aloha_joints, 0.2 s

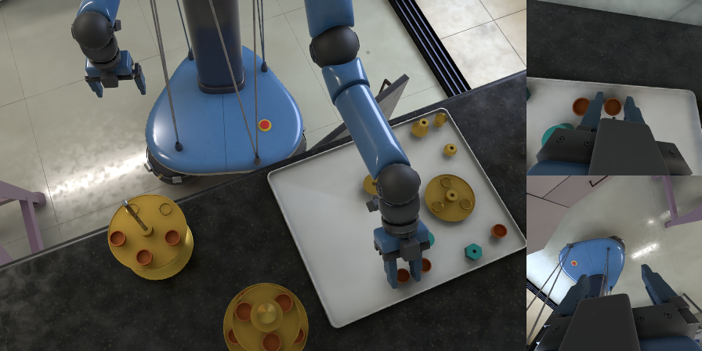R joints 2 -30 140 0 -109 -2, 240 -220 -1, 0 0 -100, 0 -100 0, 94. L joints 14 32 66 1 -58 -2, 746 376 31, 63 14 -77, 21 -98 0, 40. Torso joints 639. Base. Camera 910 74 1062, -37 3 -93, 8 100 0
[0.241, 0.554, 1.157, 0.021, -1.014, -0.035, 0.42, 0.026, -0.531, 2.442, 0.000, -1.911, -0.026, 1.00, 0.639, 0.000, 0.000, 0.000]

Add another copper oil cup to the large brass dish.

[0.241, 0.555, 1.157, 0.021, -1.014, -0.035, 0.24, 0.026, -0.531, 2.442, 0.000, -1.911, -0.026, 1.00, 0.639, 0.000, 0.000, 0.000]
